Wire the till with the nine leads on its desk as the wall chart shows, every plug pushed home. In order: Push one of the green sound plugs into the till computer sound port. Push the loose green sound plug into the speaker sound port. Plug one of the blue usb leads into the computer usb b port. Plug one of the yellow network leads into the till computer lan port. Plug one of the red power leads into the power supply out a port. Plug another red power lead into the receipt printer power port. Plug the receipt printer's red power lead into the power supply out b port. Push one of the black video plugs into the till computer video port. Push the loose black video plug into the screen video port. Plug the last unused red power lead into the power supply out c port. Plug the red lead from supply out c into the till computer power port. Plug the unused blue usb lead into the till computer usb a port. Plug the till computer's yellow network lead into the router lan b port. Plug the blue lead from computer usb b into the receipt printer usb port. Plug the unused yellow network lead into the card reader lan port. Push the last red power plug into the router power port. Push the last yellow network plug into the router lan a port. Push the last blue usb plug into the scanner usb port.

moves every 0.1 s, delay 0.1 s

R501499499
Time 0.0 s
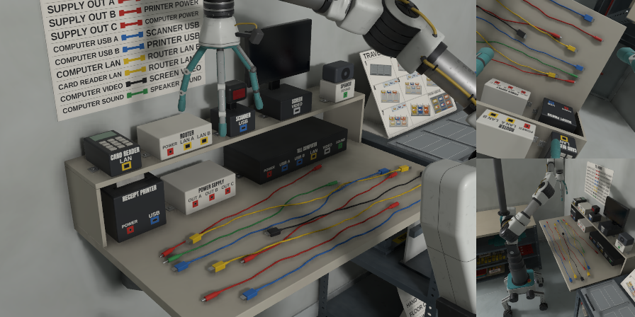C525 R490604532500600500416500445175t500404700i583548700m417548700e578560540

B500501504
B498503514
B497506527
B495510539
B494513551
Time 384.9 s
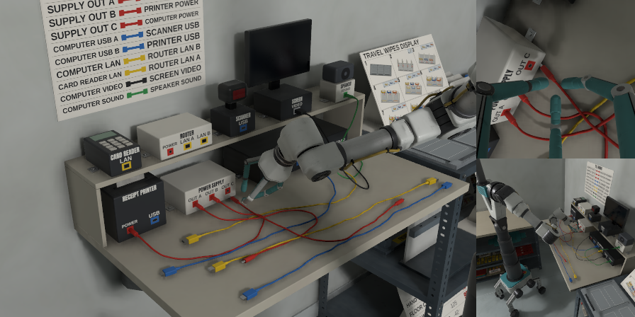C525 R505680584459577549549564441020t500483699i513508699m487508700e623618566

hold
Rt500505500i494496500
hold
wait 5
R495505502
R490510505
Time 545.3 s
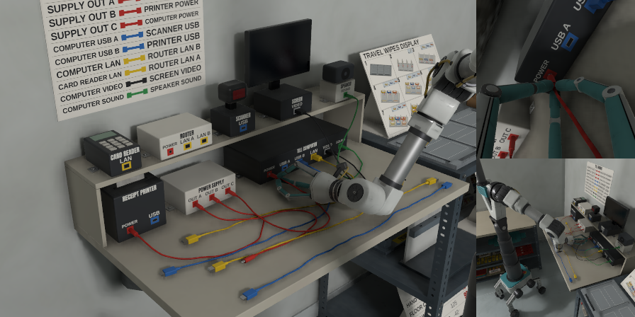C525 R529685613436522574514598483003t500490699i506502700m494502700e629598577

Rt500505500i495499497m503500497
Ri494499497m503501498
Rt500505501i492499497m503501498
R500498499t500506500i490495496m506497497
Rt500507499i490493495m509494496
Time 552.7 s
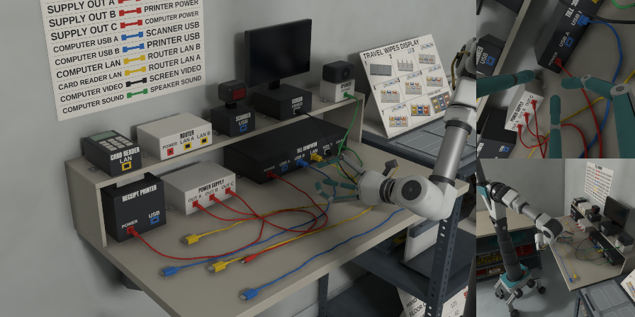C525 R555670583438524574515597481034t500462699i513508700m486507699e641590578

R559494498482526490500
R560494503480528489500
R560495507478529491500
R559496510477529492500
R558497512476530495500
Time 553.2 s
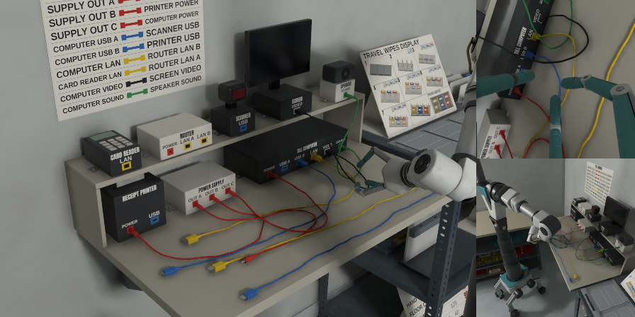C525 R582670583471552581516586451034t500462699i513508700m486507699e650579578

R556497515476530496500
R554498518476530499500
R553500522476530501500e537433479
R552501525475530504500e538439472
R551502528476530506500
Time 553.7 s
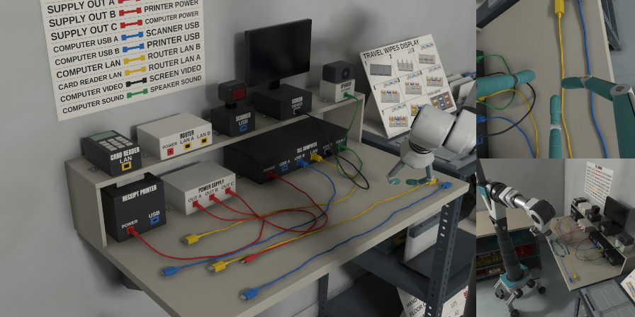C525 R612672590509581557486558420034t500462699i513508700m486507699e666546572

R549502530476530508500
R548503532477529510500
R545504534479529512500
R543505534481528514500e505483490
R537508531484525513500e500495498
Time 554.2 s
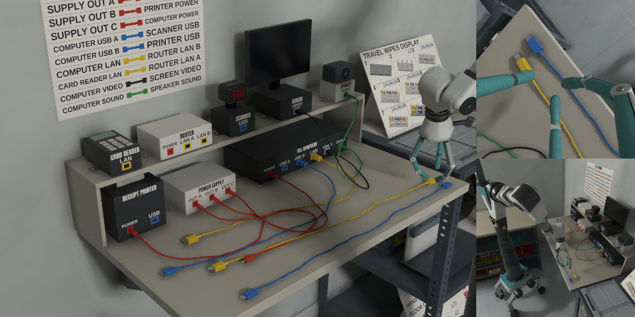C525 R632675600515596523447528420034t500462699i513508700m486507699e674532563

R530511526488520512500
R520516517492514508500
R511519508496508504500
R504515502
R501508499499501500500
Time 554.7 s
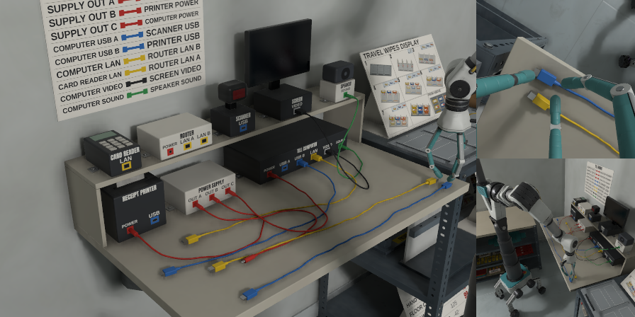C525 R644681610503600503424504435034t500462699i513508700m486507699e674532563

hold
hold
hold
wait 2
R499499497
R499500497
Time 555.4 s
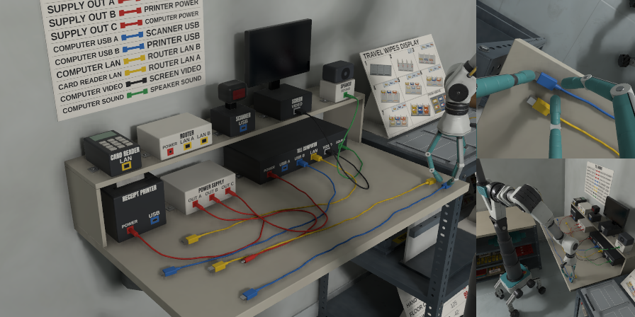C525 R644683610503600502424503436034t500462699i513508700m486507699e673534565

hold
hold
hold
R497502499
R496504500
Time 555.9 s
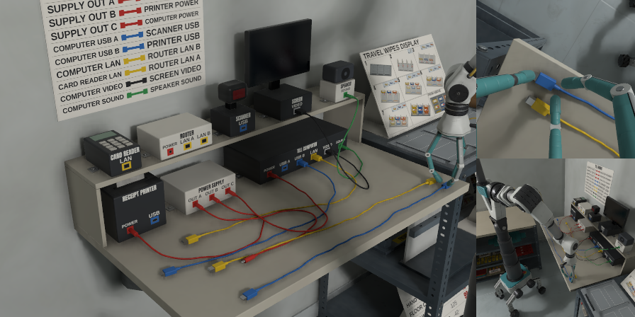C525 R644684610503600502423503436034t500462699i513508700m486507699e673534565

R496504500
hold
hold
hold
R499500498
R499502498
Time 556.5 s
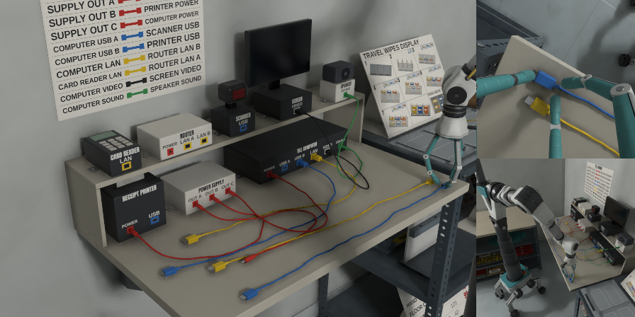C525 R643685610503600502424503436034t500462699i513508700m486507699e672535566

R499504498
R499505499
R499505499
R499505498
R500503498
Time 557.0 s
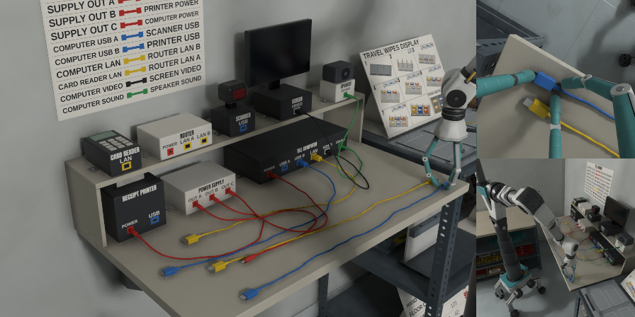C525 R643687610503600502424503436034t500462699i513508700m486507699e671537567

Rt500501501
Rt500502501
Rt500503501
Rt500504500
Rt500505500
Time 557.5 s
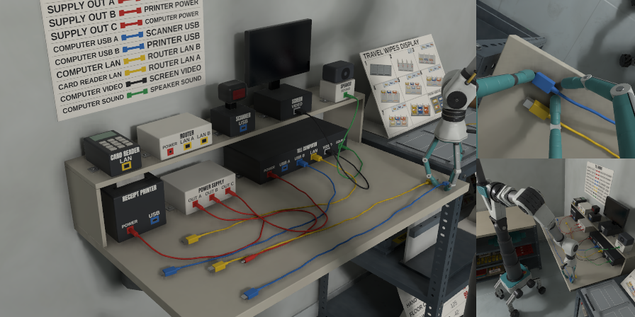C525 R643688610503600502423504436034t500462700i513508700m486507699e671537567

Rt500505499
Rt500503499i494497500m506497500
Rt500500499
Rt500496499
Rt500493500i497498500m504498500
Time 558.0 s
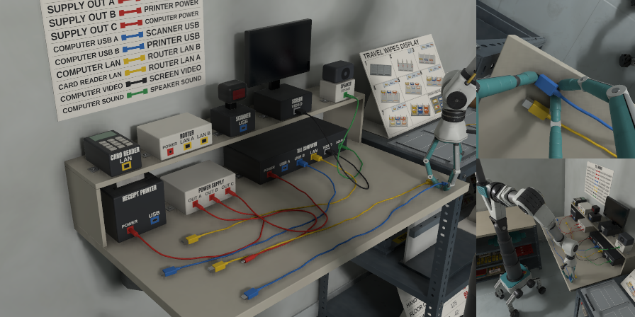C525 R643688610503600502424504436025t500465699i509505700m491505700e671537567

Rt500492500i499499500m502499500
Rt500498501m501500500
Rt500502501m499500500
Rt500504501
Rt500506500
